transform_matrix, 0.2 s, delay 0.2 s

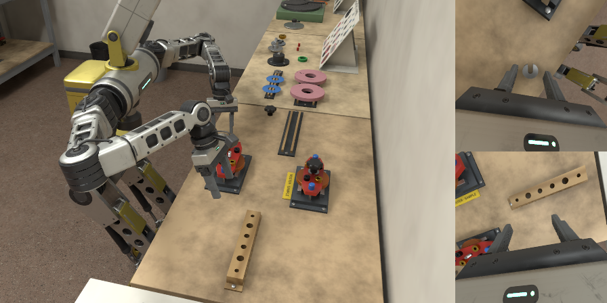R 415 -292 953, 34 -7 -94, -19 -98 0, 80. L 323 173 831, 8 -27 -96, -96 -28 0, 52. Base. Camera 582 -1145 1639, -15 82 -56, 98 18 1
right matrix: 0.923 -0.186 0.338 0.415 -0.172 -0.983 -0.069 -0.292 0.345 0.005 -0.939 0.953; gripper: 0.080
left matrix: 0.264 -0.961 0.077 0.323 -0.923 -0.275 -0.268 0.173 0.279 0.000 -0.960 0.831; gripper: 0.052
base: 0.000 0.000 0.000

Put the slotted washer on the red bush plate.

right matrix: 0.923 -0.185 0.338 0.415 -0.172 -0.983 -0.068 -0.291 0.345 0.005 -0.939 0.953
left matrix: 0.265 -0.961 0.075 0.323 -0.926 -0.276 -0.259 0.174 0.270 -0.001 -0.963 0.817
